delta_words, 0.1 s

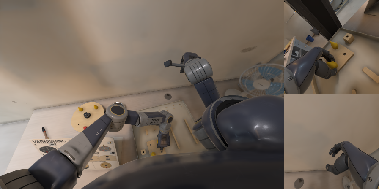R 228 365 421, 13 91 40, 27 -42 87, 36, tips 15 21 124, 23 72 125, 7 72 125, -10 40 66, -22 39 59. L 121 754 81, 0 100 0, 4 0 100, 22, tips 15 -26 124, 24 -63 126, 6 -64 126, -10 -40 64, -21 -39 58. Base. Head -17 57. Camera 786, 0 84 54, 100 0 0

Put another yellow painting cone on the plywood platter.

R right 0t500499500m501500500r500500499l500500500 L right 1 up 17 away 1 tipaway 0 close 15t502477493i498513496m500511495r500500497l501500498
